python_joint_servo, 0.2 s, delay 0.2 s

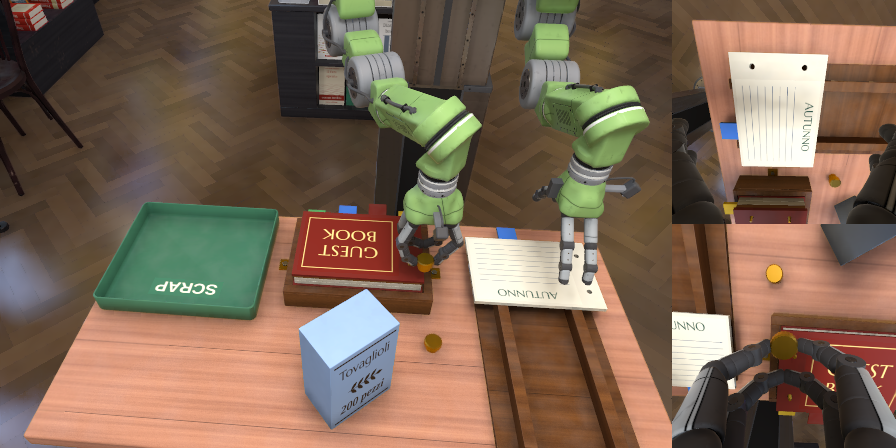R joints -22 -10 78 43 123 143 -132, 486 -31 972, 0 0 -100, 13 -99 0, 23, tips 18 -19 146, 18 20 146, -18 4 140, -18 -5 141. L joints 1 -32 83 65 68 -157 -111, 436 204 978, 0 0 -100, 100 4 0, 126, tips 18 100 127, 18 -102 129, -18 -102 129, -18 102 129. Torso joints 760. Base. Camera 1090 -114 1609, -71 -9 -69, -12 99 0
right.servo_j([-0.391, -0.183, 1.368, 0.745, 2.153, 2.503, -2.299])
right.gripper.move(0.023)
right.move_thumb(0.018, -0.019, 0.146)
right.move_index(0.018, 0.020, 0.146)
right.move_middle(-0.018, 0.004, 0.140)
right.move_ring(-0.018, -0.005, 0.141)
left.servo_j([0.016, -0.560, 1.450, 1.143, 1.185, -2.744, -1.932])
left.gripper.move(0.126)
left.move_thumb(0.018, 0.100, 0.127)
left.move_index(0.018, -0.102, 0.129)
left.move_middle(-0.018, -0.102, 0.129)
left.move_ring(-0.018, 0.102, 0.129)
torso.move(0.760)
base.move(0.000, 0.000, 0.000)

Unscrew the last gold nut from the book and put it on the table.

right.servo_j([-0.426, 0.111, 1.063, 0.767, 2.145, 2.518, -1.651])
right.gripper.move(0.008)
right.move_thumb(0.018, 0.017, 0.125)
right.move_index(0.019, -0.029, 0.112)
right.move_middle(-0.018, -0.024, 0.119)
right.move_ring(-0.018, 0.025, 0.119)
left.servo_j([0.017, -0.563, 1.451, 1.144, 1.186, -2.745, -1.932])
left.move_thumb(0.018, 0.102, 0.127)
left.move_index(0.018, -0.103, 0.128)
left.move_middle(-0.018, -0.103, 0.128)
left.move_ring(-0.018, 0.103, 0.128)
